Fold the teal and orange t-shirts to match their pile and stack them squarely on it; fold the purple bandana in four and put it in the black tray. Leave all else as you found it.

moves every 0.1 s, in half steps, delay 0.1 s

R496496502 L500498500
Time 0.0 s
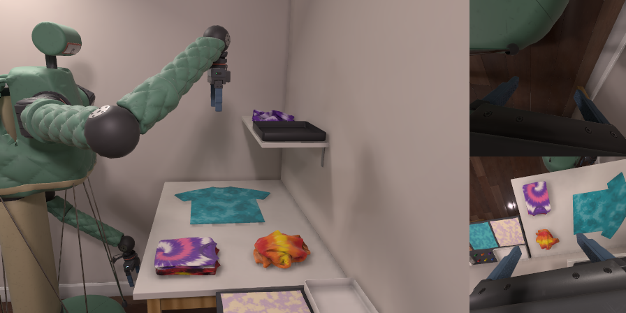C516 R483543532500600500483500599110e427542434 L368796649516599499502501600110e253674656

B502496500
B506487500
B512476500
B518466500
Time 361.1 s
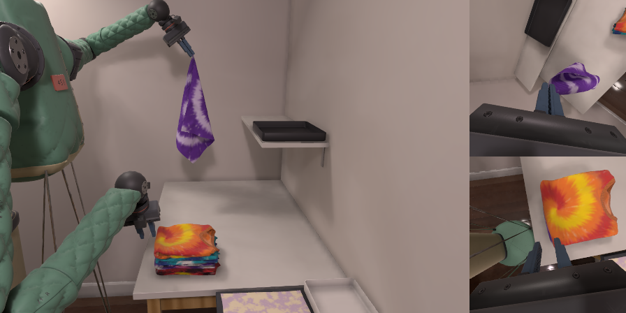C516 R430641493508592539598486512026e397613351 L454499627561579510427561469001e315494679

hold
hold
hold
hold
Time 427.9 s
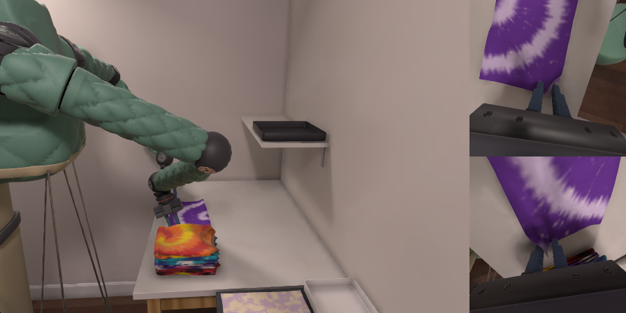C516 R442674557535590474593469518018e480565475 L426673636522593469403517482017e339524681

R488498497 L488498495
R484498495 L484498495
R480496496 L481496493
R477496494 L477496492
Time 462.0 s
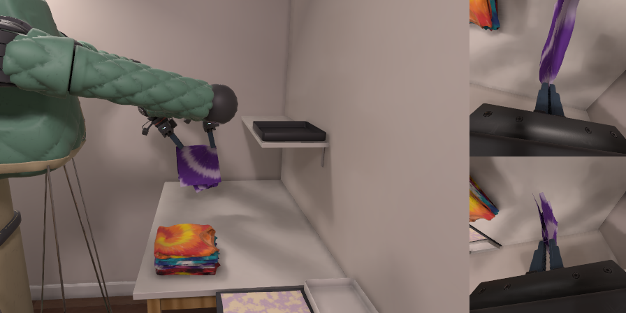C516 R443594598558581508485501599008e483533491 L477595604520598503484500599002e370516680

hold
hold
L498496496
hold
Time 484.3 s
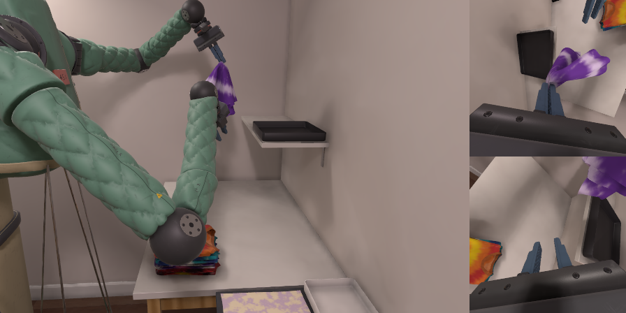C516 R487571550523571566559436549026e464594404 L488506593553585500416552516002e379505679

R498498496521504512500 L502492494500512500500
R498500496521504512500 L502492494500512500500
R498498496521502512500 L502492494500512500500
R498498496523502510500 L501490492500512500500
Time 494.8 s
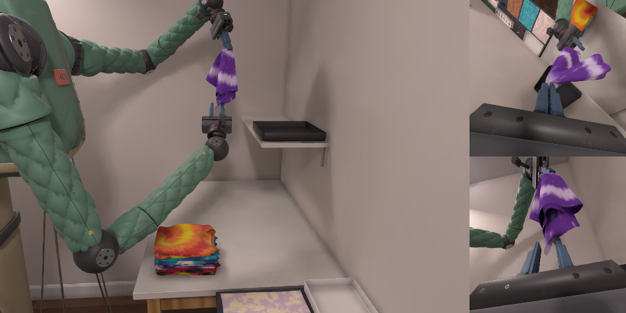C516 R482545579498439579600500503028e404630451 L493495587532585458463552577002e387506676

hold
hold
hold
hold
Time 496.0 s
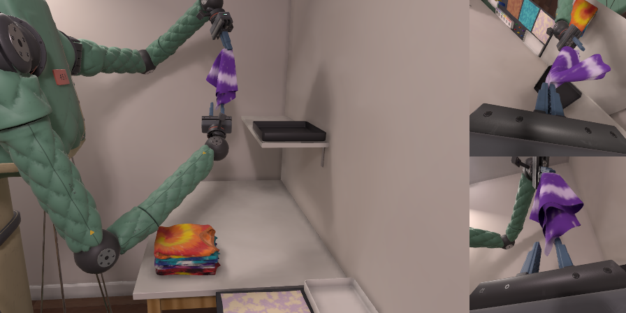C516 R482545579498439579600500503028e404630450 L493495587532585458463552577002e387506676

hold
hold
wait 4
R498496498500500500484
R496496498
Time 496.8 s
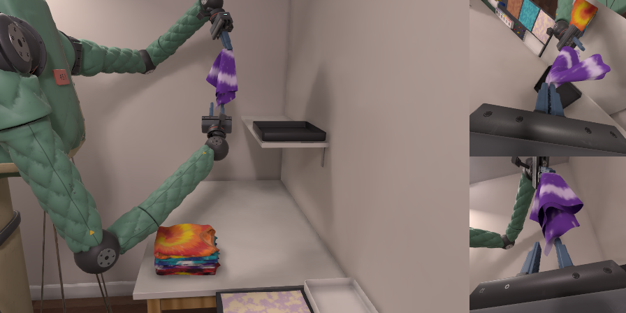C516 R482545579498439579600500503028e404629450 L493495587532585458463552577002e387506676

hold
hold
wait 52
R500496496500500500494
R500496496500500500494
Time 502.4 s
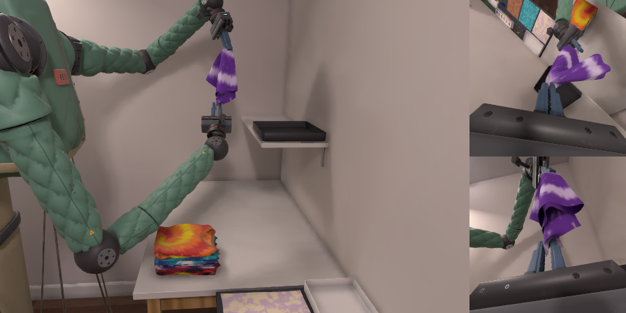C516 R482545579498439579600500503012e404629450 L493495587532585458463552577002e387506676

R498498496
R498498496500500500495
hold
hold
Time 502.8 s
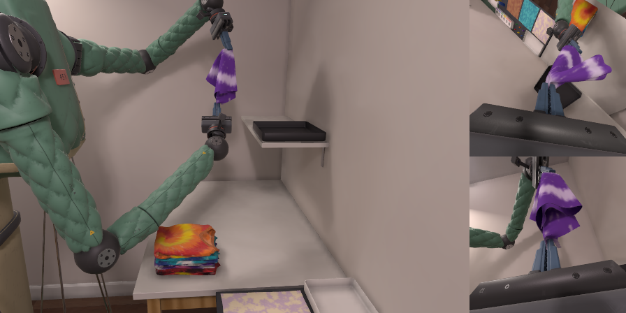C516 R482545579498439579600500503002e404629450 L493495587532585458463552577002e387506676

hold
hold
hold
hold
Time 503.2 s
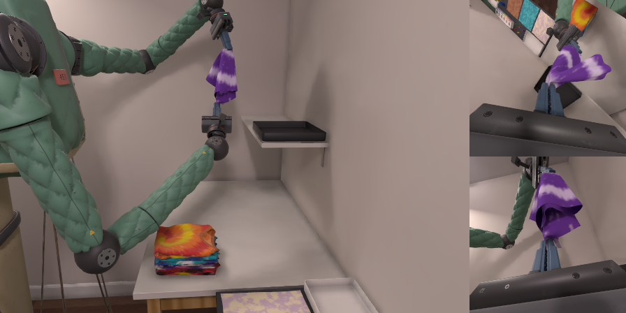C516 R482545579498439579600500503002e404629450 L493495587532585458463552577002e387506676

hold
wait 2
R496496496498500498500 L494498500500498502500
R496498494494500498500 L492500507498496502500
R495498492490500499500 L489502513496496504500
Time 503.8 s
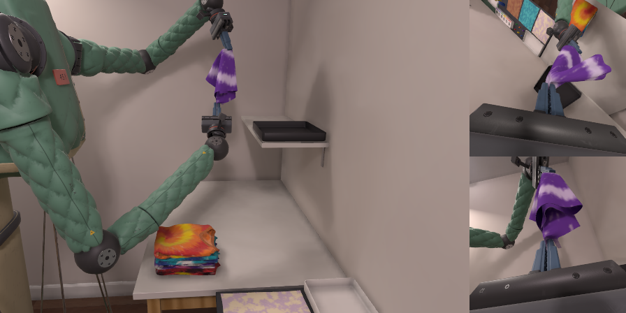C516 R481545579497440580600500503002e406629448 L493495587532585458462552576002e386506677

R493498492486500499500 L485504519496494506500
R491498491482498497500 L482510525497492508500
R491498491480498498500 L480514528495490508500
R491500491478500498500 L480516528495490510500
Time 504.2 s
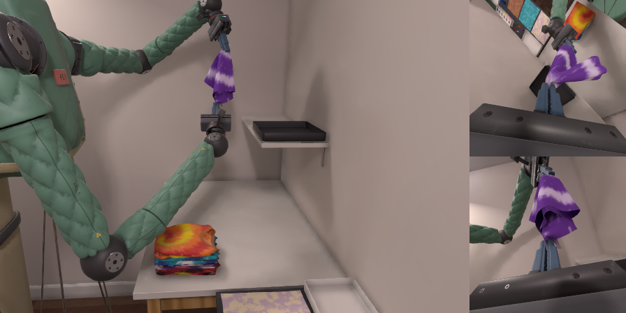C516 R481545578496450586600499504002e418626435 L490497593530585457455553572002e379506679

R491500491478500498500 L478516530495490510500
R491500491478498498500 L480518530495488510500
R491500491476498498500 L480520528495488510500
R491498489476498498500 L480522526495490510500
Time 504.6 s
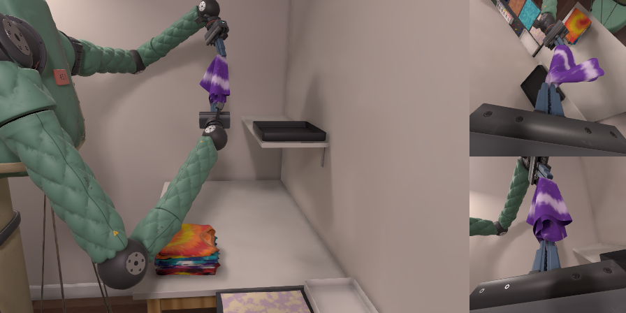C516 R479546577495465594600498504002e439616417 L486502600527585456445552566002e370506680

R491498489478498498500 L480524524495490508500
R489498491478498496500 L480526522495490508500
R489498491478498496500 L478528522495488510500
R489498491478498498500 L479530520495490510500
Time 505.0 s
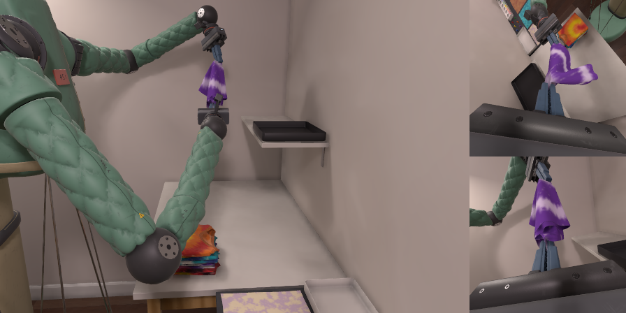C516 R478546575494481598600497506002e458599404 L482508605525585454437550559002e362506682

R489498491476498498500e536464493 L481530519495490510500
R491498491476500498500e530472500 L481532517495488510500
R491500491478500498500 L481532516495488510500
R491500491478500498500 L481532514495488510500
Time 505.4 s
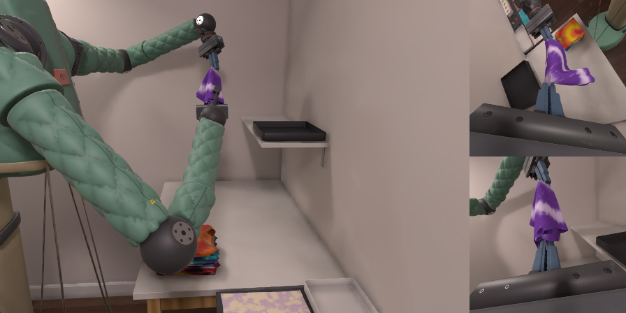C516 R476547574493499600600496507002e463594403 L479516610522585452428547551002e354506682

R491498489478498500500 L483532513495490510500
R491498489476498498500 L483534513495490508500
R491498491476498498500 L483534511495488508500
R491498491478500498500 L483536509495488510500
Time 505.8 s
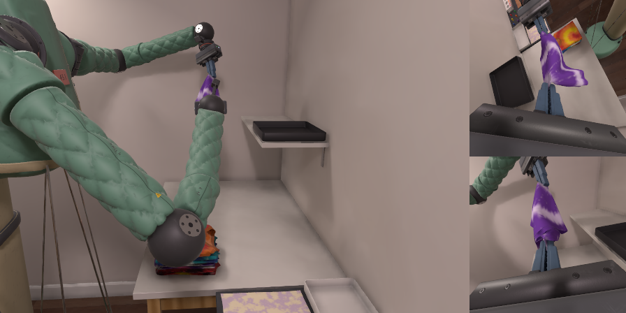C516 R475547572492516598600496508002e468589403 L475524614520584450421544543002e347505682

R491498491480500498500 L485534507495490510500
R493498492486500499500 L488520503496494506500
R496498496
L498496496
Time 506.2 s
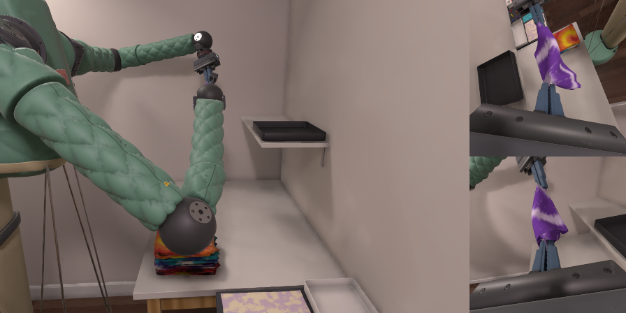C516 R474547571493528596600496509002e472585404 L473530615518584449416540537002e344505682

hold
hold
hold
L498496498
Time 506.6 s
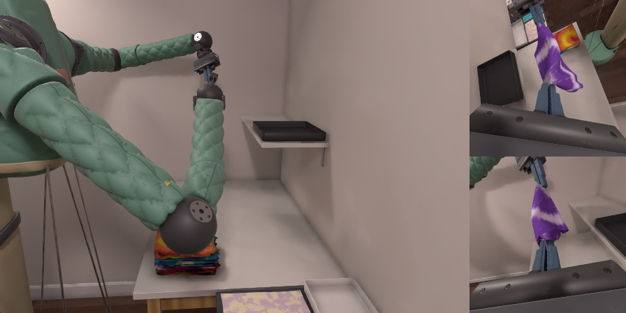C516 R474547571492528596600496509002e472585404 L473530615518584449416540537002e344505682

hold
hold
hold
R496498494492498499500 L492514501496494504500
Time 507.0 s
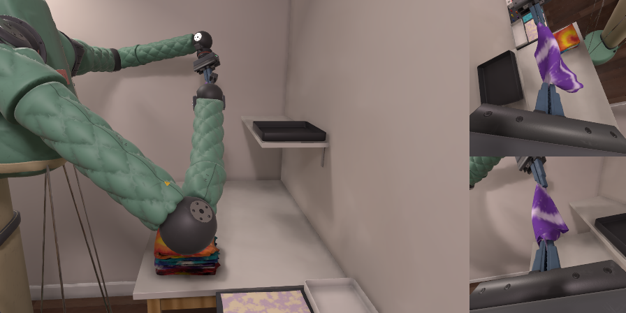C516 R474547571492528596600496509002e472585404 L473530615518584449416540537002e344505682

R492500495482498497500 L486532505495490508500
R490498495478498498500 L482540505495490510500
R490498497476500498500 L482540505495490510500
R490498495476500498500 L484538505495488508500
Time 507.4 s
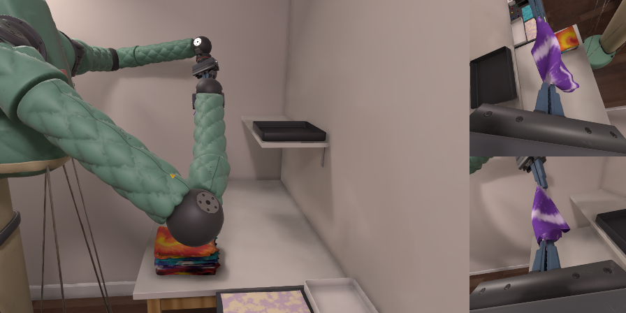C516 R473548570492540591599496510002e478578406 L471537617516583447412536530002e340504682

R490500495478498498500 L484540501495488508500
R490500495478498498500 L484540497495490510500
R492498495476498498500 L484542497495490510500
R492498495476498498500 L486540495495488510500
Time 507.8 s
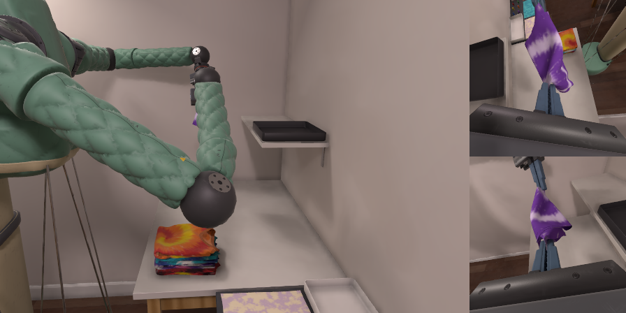C516 R471548570492555583599497512002e484569411 L468547618515582444407531521002e337504682

R490500497478498498500 L485542493495488510500
R490498497478500498500 L487542491495488510500
R490498495478500498500 L485540489495490508500
R490498495478498498500 L487538487495490508500
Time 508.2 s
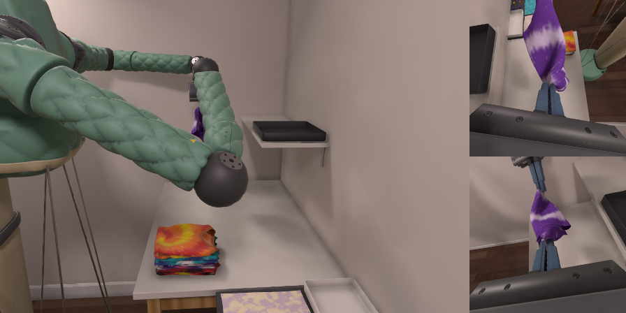C516 R470549570493569572599497513002e490560416 L465557617513580442404524511002e335504682

R490498495478498498500 L487538485495488510500
R492498495478500498500 L487540483495488510500
R490500497476500498500 L486540481495490510500
R490500497478498498500 L488538479495490508500
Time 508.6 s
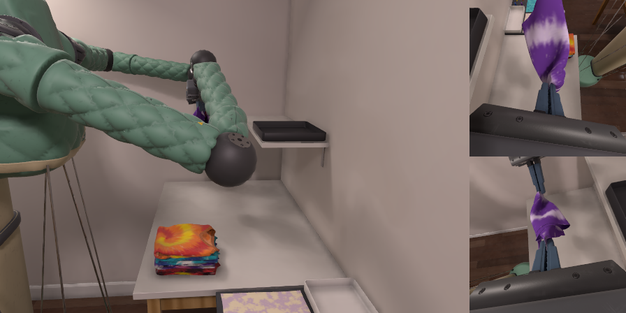C516 R468549570493580560599498514002e494551423 L463566614512579440402517502002e335505682

R490498497478498498500 L488538477495488510500
R490498495478498498500 L488536477495488510500
R492498495478498498500 L488534475495488508500
R490498495478500498500 L490532473495488508500
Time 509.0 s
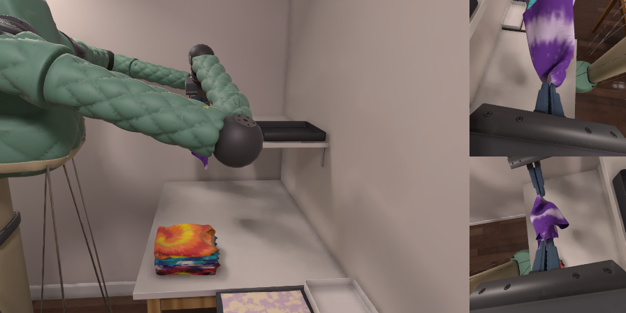C516 R466550569494589545599499516002e497542430 L461575610512577437401510493002e336507682

R490498497478500498500 L490532471495490510500
R492498497480498498500 L490528473495492508500
R492500497484498497500 L492522477496492506500
R494498494488500499500 L494514480496494506500
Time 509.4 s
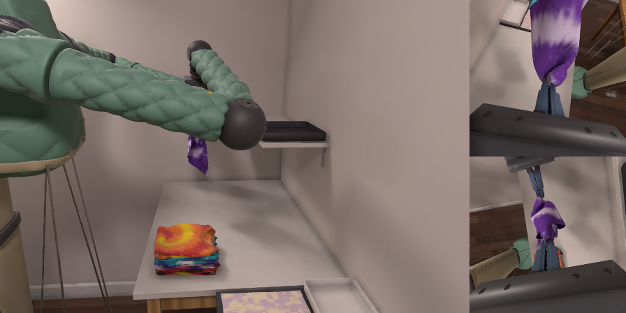C516 R465550569495595530599500517002e499536437 L459582604511575435401503486002e338509682

R496496494492500501500 L495508486498496504500
R496496496496500500500 L497502490
L498498494
hold
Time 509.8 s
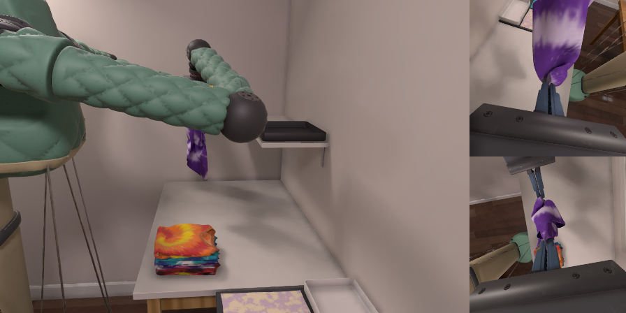C516 R464551569496597525599500516002e499534439 L459584602511574434401500484002e338510682

hold
hold
hold
hold
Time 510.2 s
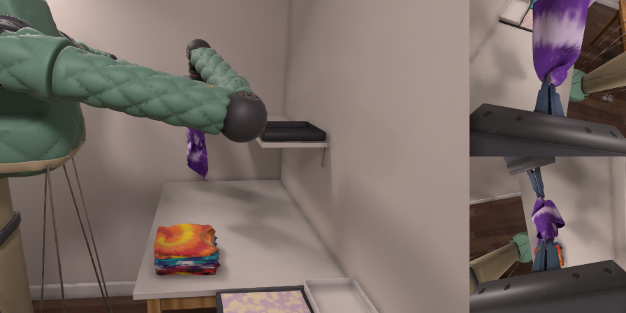C516 R464550569496597525599500516002e499534439 L459584602511574434401500484002e338510682

hold
L498496498500500500522
hold
hold
hold
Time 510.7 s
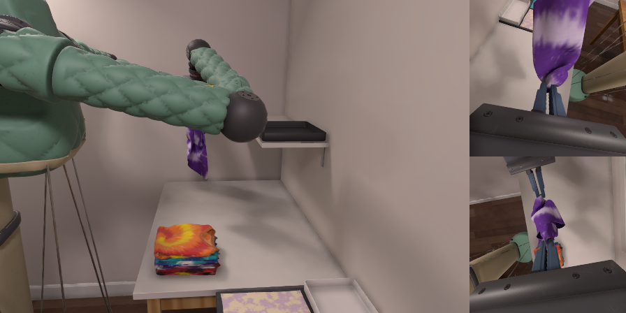C516 R464550569496597525599500516002e499534439 L459584602511574434401500484024e338510682

hold
hold
L498494502
R498498498498500498500 L497492510
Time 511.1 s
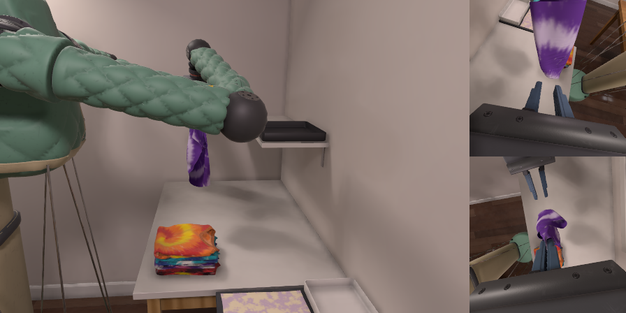C516 R464550569496597525599500516002e499534439 L459584602511574434401500484024e338509682

L493488519
R496496498496500500500 L492488523
R498496498494500500500 L492494527
R498496498494500498500 L492502531
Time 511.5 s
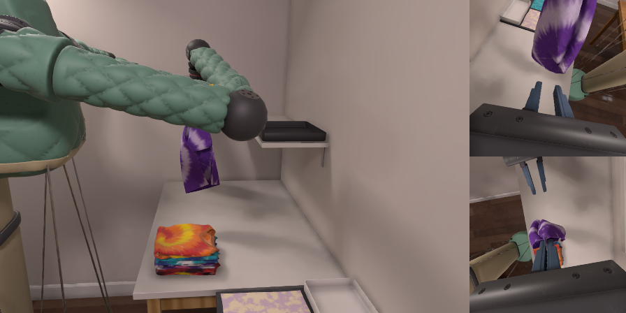C516 R464550569496597523599500516002e499532441 L458583607511574434401500484024e335507682

R498498498494500498500 L494512531
R498498498494500498500 L494524529
R498496498494500498500 L494534525
L494540521
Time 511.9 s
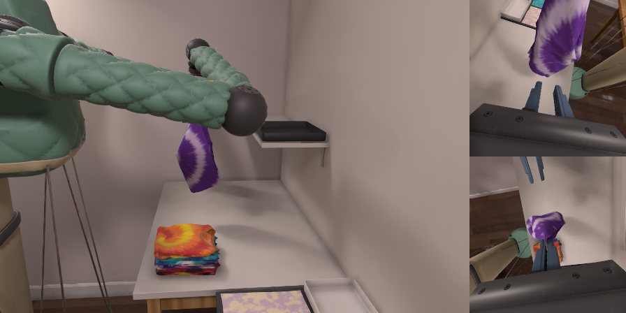C516 R464551570497598518599500516002e499530443 L457587614511574434401500484024e334506682

R498496498496500498500 L495538512
R498498496494500498500 L496536504
R496496498494500498500 L498536500
R498496498494500500500 L498538498e524518502
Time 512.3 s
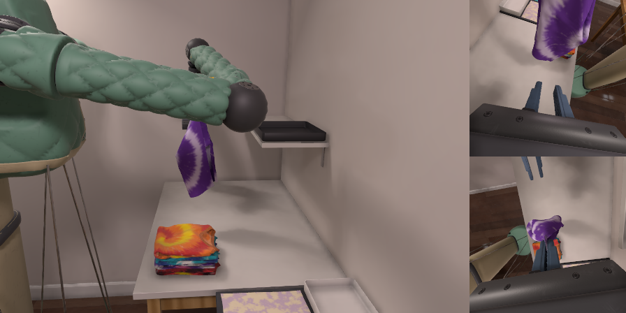C516 R464551570498599514599500516002e499528445 L456596617511574434401500484024e336509682

R498498498494500500500e501478518 L498538496
R498498498494500498500e503466518 L500536498
R498496498494500498500e503464518 L498540498
R496496498494500498500e503464516 L496538496
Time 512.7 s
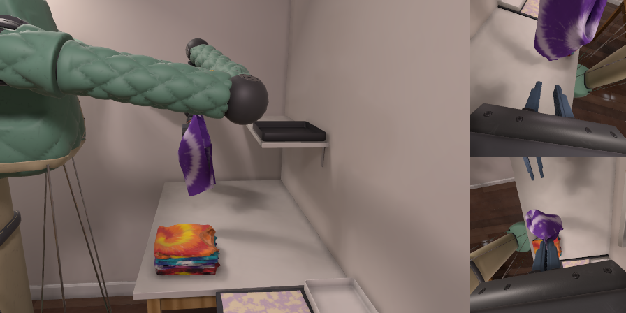C516 R464551570499600509599500516002e500522447 L456605617511574434401500484024e338511682

L496536496
R498496498496498500500 L498528498
L500522498
R498496498498500500500 L500512498
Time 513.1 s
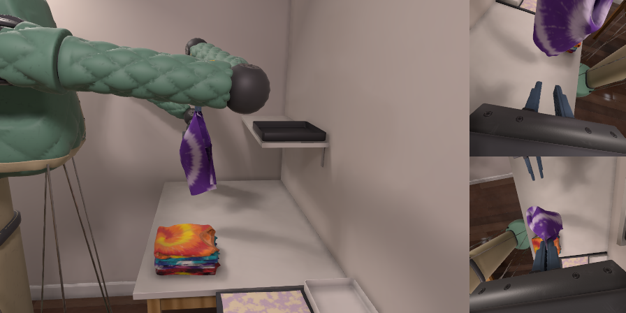C516 R464551570499600506599500517002e501518448 L456613617511574434401500484024e341514682

L498504496
hold
hold
hold
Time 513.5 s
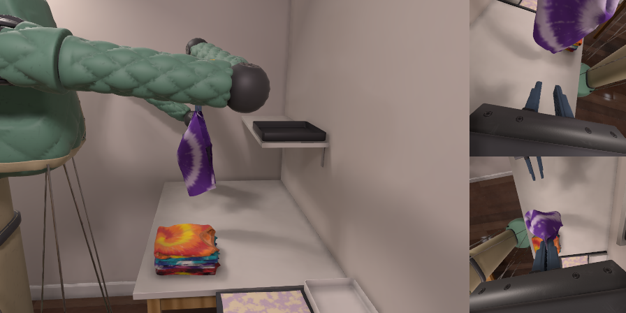C516 R464551570499600505599500517002e501518449 L456615617511574434401500484024e341515682

R498496496
hold
hold
hold
